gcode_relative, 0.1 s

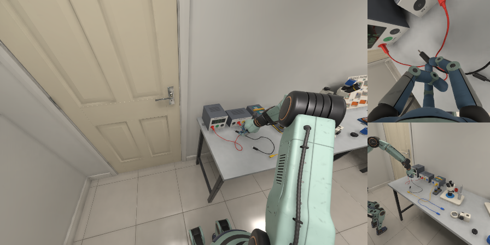R 521 -324 846, 38 19 -91, -81 -41 -42, 13, tips 0 27 99, 7 5 146, -7 4 146. Base. Camera 54 192 1498, 70 -16 -70, -22 -98 0

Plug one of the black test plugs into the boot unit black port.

G91 G1 X3.6 Y-6.6 Z-2.6 A0.1 B0.0 C-6.3 S0.3
